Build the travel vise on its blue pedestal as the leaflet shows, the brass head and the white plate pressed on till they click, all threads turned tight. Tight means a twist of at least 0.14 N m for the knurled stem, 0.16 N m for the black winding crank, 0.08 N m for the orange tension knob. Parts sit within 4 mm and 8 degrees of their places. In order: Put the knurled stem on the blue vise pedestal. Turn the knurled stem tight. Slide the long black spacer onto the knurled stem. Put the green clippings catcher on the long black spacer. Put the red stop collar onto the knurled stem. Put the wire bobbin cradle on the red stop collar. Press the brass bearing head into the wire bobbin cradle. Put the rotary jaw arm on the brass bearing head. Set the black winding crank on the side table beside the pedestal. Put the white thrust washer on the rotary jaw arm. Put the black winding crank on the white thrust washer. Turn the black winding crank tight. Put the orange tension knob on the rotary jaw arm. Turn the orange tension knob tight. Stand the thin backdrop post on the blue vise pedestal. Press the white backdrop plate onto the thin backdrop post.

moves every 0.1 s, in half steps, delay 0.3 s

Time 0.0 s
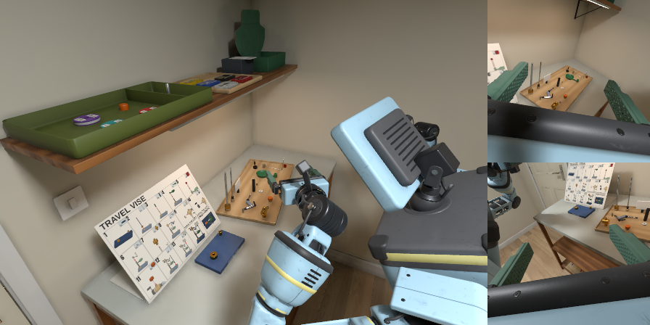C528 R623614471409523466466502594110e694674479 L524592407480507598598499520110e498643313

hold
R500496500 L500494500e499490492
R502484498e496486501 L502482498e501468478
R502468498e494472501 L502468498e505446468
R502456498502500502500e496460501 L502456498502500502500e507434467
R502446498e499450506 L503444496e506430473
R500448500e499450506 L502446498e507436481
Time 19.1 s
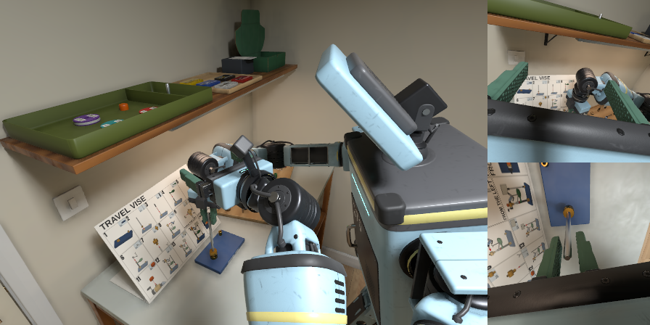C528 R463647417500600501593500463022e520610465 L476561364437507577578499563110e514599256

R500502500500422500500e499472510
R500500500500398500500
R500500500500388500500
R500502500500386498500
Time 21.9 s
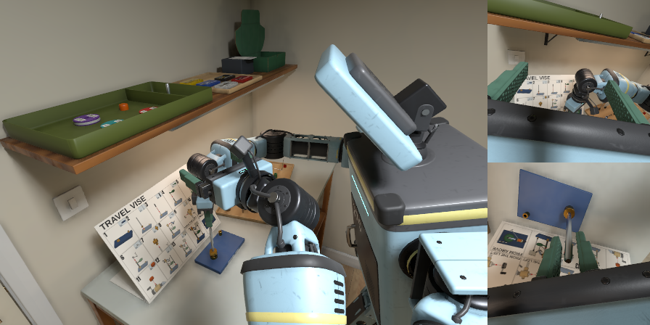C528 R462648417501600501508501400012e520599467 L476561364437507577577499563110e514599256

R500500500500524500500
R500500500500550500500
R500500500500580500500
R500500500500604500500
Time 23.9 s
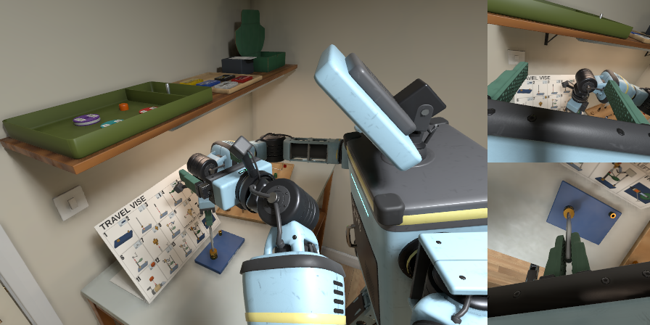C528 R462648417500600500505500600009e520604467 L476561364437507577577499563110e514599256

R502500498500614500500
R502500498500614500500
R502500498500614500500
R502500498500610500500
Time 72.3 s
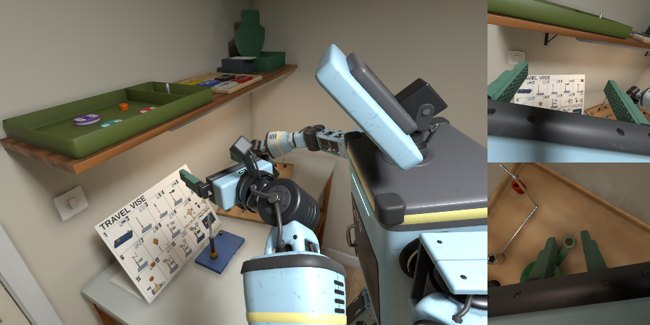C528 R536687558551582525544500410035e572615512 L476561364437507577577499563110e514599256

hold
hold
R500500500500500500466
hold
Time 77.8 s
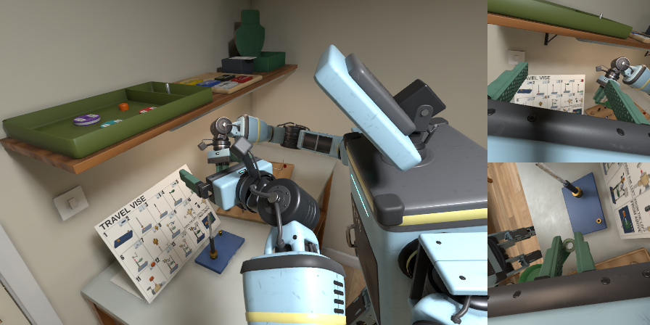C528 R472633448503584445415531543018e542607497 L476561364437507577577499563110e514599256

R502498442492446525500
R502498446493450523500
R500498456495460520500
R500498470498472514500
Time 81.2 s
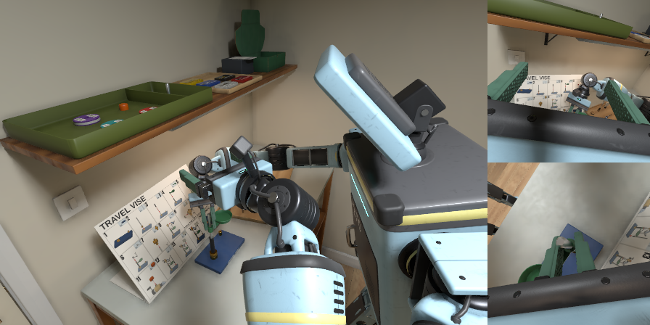C528 R463657415515582444403501474018e526619473 L476561364437507577577499563110e514599256

hold
R500506500500500500500
hold
hold
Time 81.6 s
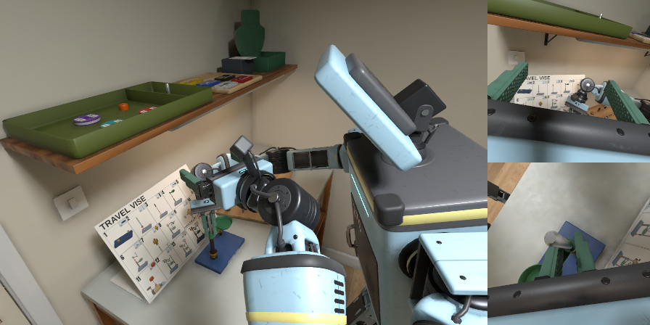C528 R463661415515582444403500474018e527621473 L476561364437507577577499563110e514599256

R500504500500496500500
R500500500500492500500
hold
hold
hold
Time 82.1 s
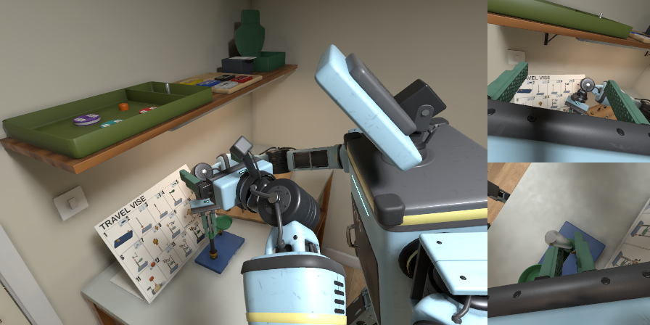C528 R463661415516581444404500472018e526621472 L476561364437507577577499563110e514599256

R500500500500498500516
hold
hold
hold
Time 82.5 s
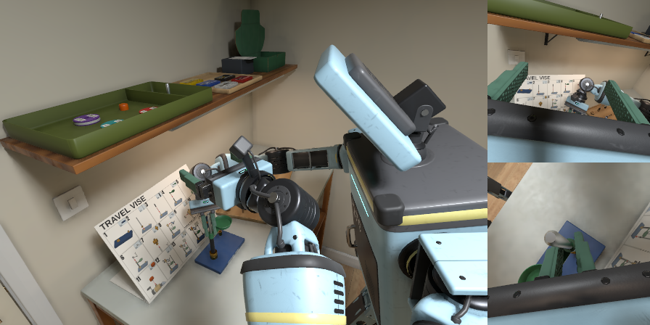C528 R463661415517581444404500471019e526620472 L476561364437507577577499563110e514599256

R497488506
R493468521
R490456531
R492458529
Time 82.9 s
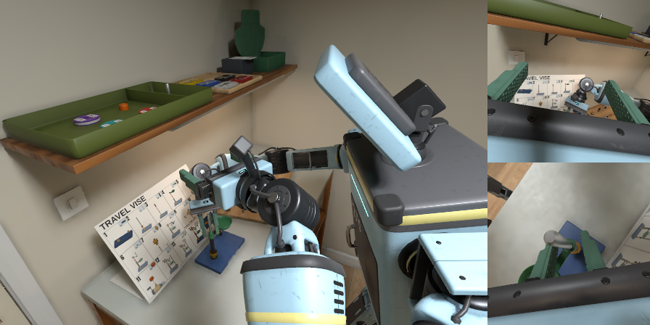C528 R463661415518581445405500470034e526620472 L476561364437507577577499563110e514599256

R495470521
R497486510
hold
hold
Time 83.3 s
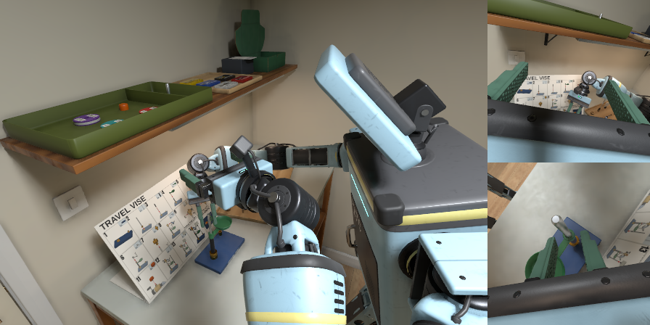C528 R461652421518581444405500470034e525615473 L476561364437507577577499563110e514599256

hold
B499498499
B497492496
B495484492
B493477489
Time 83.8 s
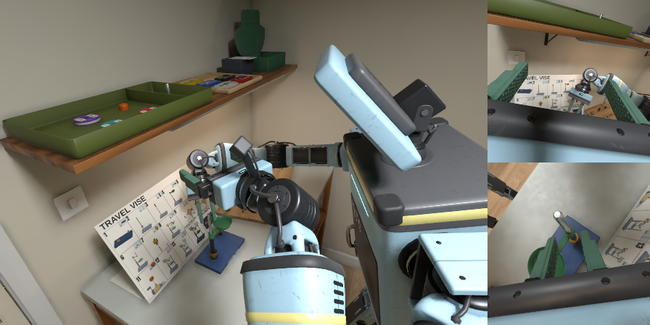C528 R461651422518581444405500470034e525615473 L476561364437507577577499563110e514599256

B491472487
B490470486
B491473487
B493478489
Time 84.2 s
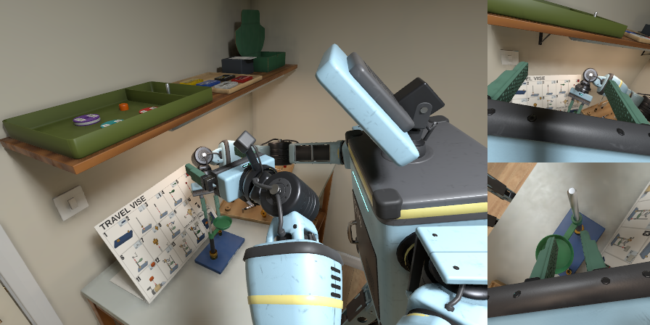C528 R466651432516581444404500472034e533615484 L479561374439507579579499561110e515599267

B495486492
B498494496
hold
hold
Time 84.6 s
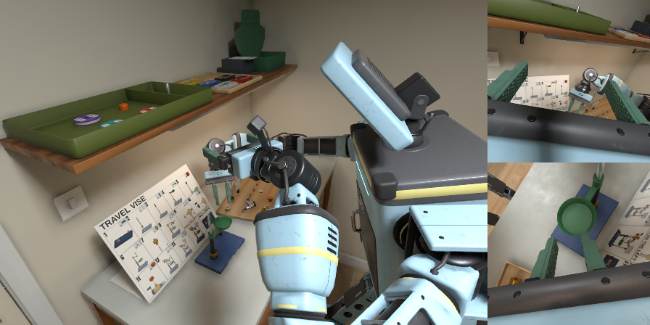C528 R474651448514581443403500476034e541615495 L485561389442507581581499558110e516599280

hold
hold
hold
hold
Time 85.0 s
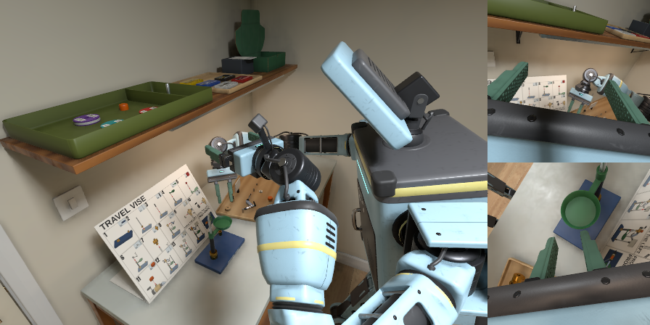C528 R474651448514581443403500476034e541615495 L485561389442507581582499558110e516599280

hold
R502488529500506500500
R505474561498514502500
R509462590498520502500
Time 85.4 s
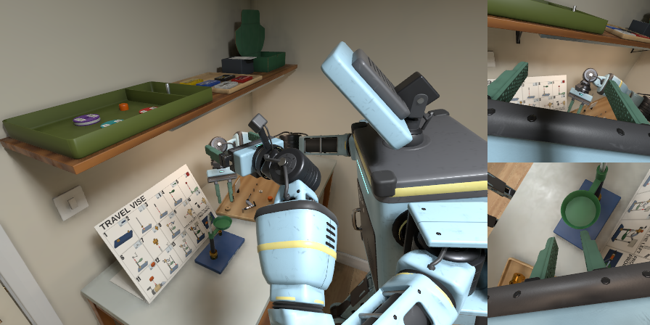C528 R474651449514581443403500476034e542615495 L485561390442507581582499558110e516599280

R511458607498524502500
R512454615498526502500
R516456615498526502500
R522462616500524502500
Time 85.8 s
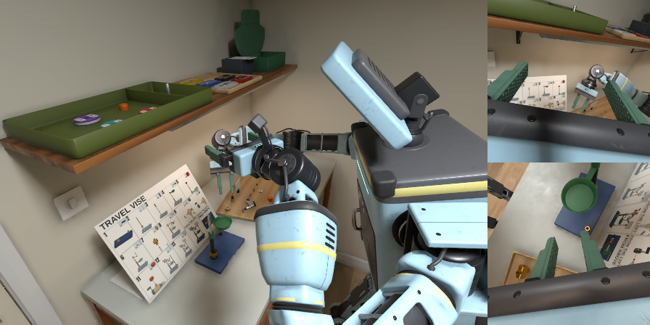C528 R475645464507581441401499488034e549612506 L485561390442507581582499558110e516599280

R527468619500526500500
R536474616502526500500
R544480615502526498500
R553488613505524497500
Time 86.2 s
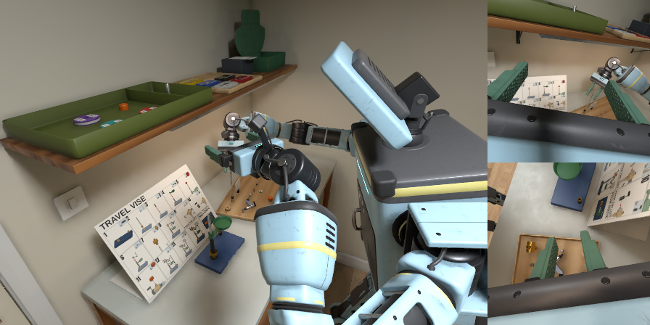C528 R480636489494580441400498508034e560608517 L485561390442507581582499558110e516599280

R556494613505524497500
R561502610505524497500
R565510608507524497500
R570518605507522495500
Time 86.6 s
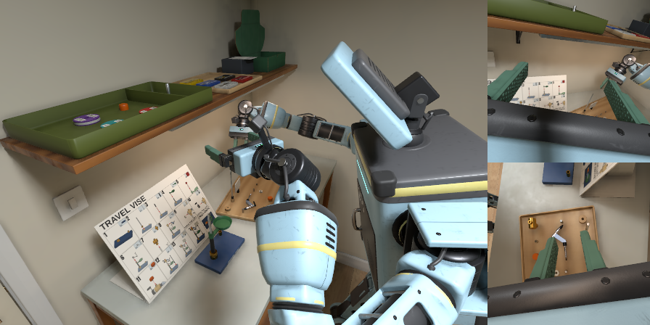C528 R490632515483582445404499527034e573605526 L485561390442507581582499558110e516599280

R573528599507522495500
R577540596509522495500
R578546590509520495500
R579554586507520493500
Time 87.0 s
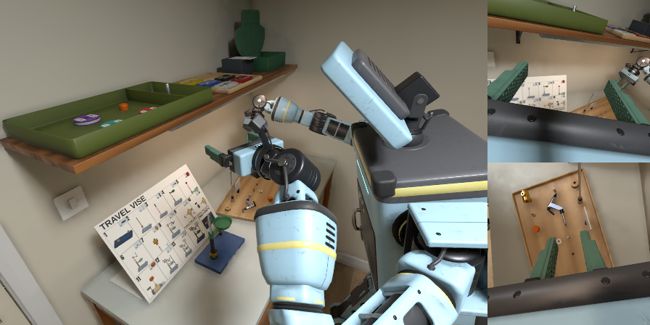C528 R505635538477584452410500544034e587604532 L485561390442507581582499558110e516599280

R577562580507518493500
R578568574509518493500
R579572570509518493500
R581574568507516495500
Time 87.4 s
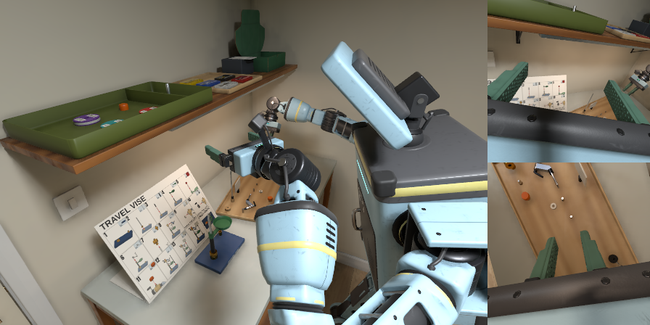C528 R522646558473588461418501557034e601605535 L485561390442507581582499558110e516599280

R579576566507516495500
R576572563509516493500
R570566559509514493500
R554550546505510495500
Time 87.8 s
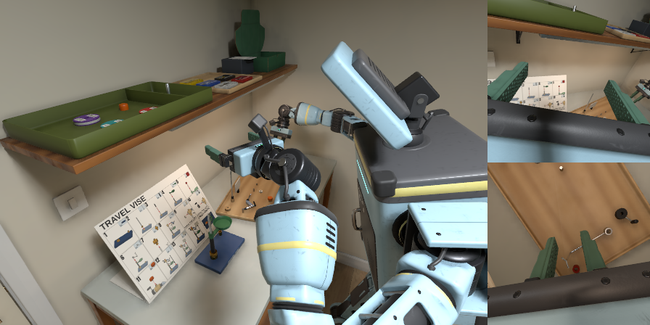C528 R540662573473591469426501567034e609605535 L485561390442507581582499558110e516599280

R536536531503508496500
R518518517
hold
R500500500502500500500
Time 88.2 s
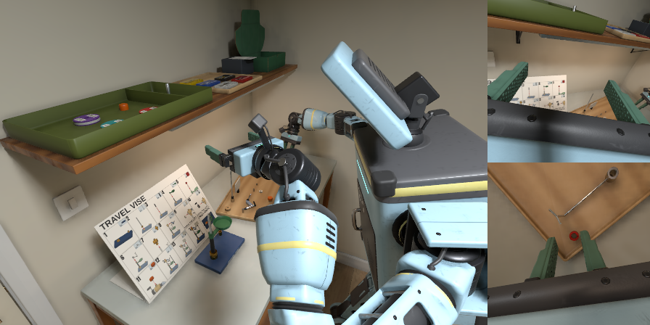C528 R554675584474593476433500574034e610608535 L485561390442507581582499558110e516599280

hold
hold
R491524495
R483546491
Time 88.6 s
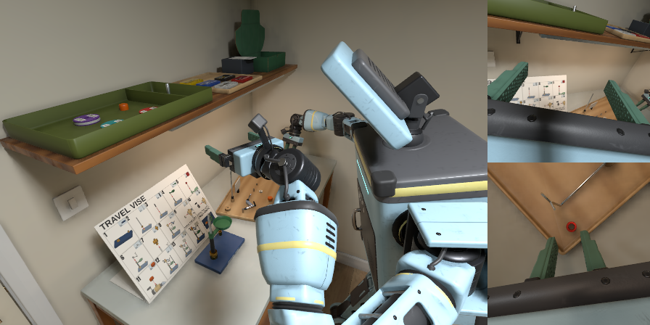C528 R555676586474594477434500575034e610608535 L485561390442507581582499558110e516599280

R481552489500500498500
R487544492
R489540490
R489534490
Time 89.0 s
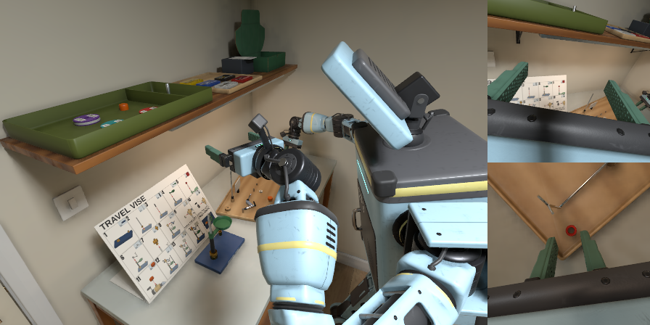C528 R553682584474594477434500575034e607612534 L485561390442507581582499558110e516599280

R495520495
R498508500
hold
R500502500
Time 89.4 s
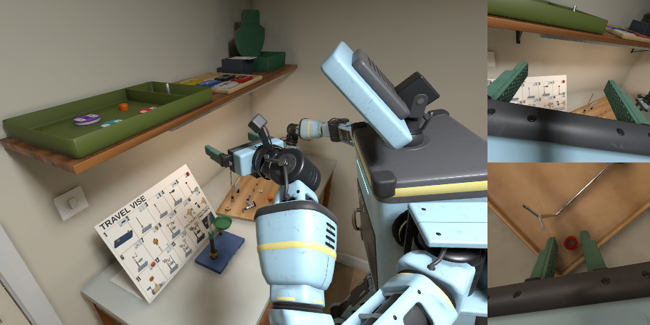C528 R550691582475594477434500575034e604615533 L485561390442507581582499558110e516599280

hold
R500502500500500500467
hold
hold
hold
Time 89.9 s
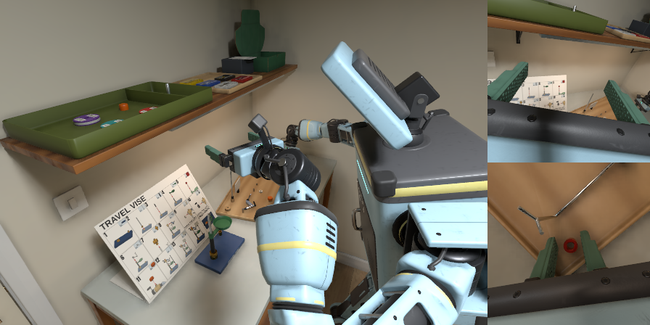C528 R550691583475594477434500575034e604615533 L485561390442507581582499558110e516599280

hold
hold
hold
hold
R500482500
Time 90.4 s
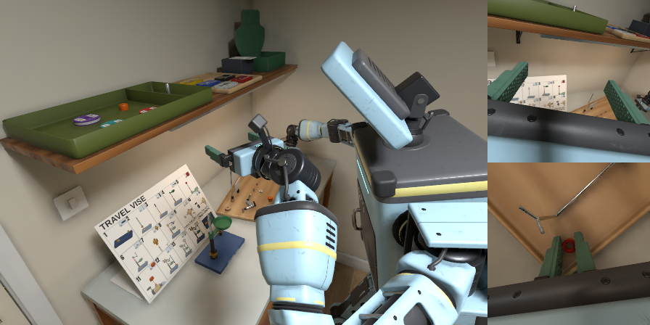C528 R551691582475594477434500575018e604615533 L485561390442507581582499558110e516599280

R500464500
R500458500
R500464500
R500480500
R498494500
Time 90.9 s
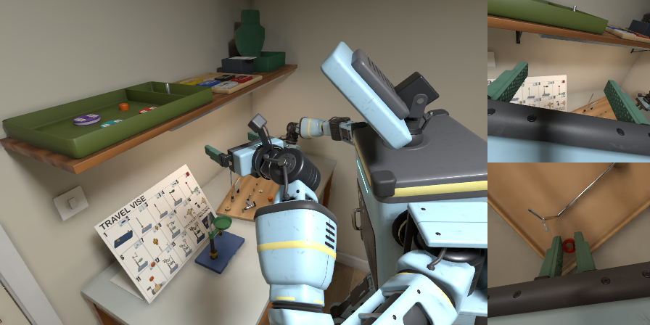C528 R550685582475594478434500575018e607612534 L485561390442507581582499558110e516599280

hold
hold
R478488487498502502500
R451474473495502503500
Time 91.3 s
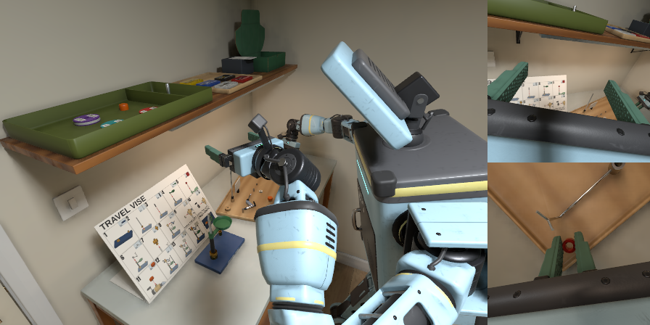C528 R550682583475594477434500575018e608611534 L485561390442507581582499558110e516599280

R425460457493502505500
R407452446493502507500e476490501
R399448443493502507500
R399446443491504507500
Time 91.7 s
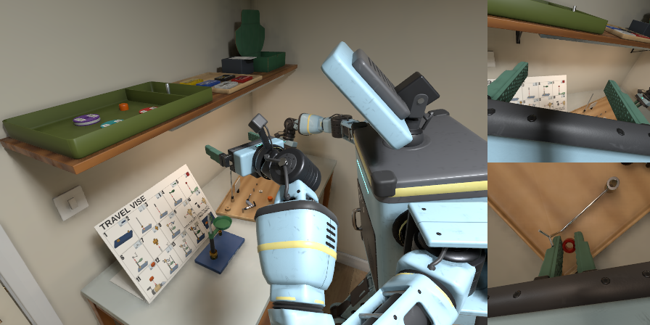C528 R541677577472593475435501576018e606610534 L485561390442507581582499558110e516599280

R401448443491504507500
R399448443493504507500
R400450439495504505500
R402452435497504504500
